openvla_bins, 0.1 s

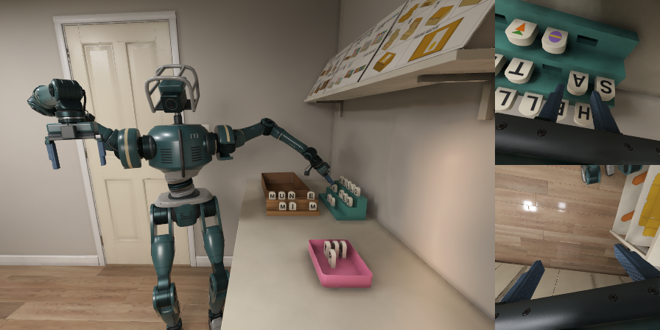R -506 -6 678, 2 98 22, 95 -9 30, 110. L 485 98 1308, 62 77 16, 3 -22 98, 41. Base. Camera 1315, -2 -98 -21

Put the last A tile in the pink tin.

128 128 128 128 128 128 255 130 130 128 128 128 127 95 128 128 128
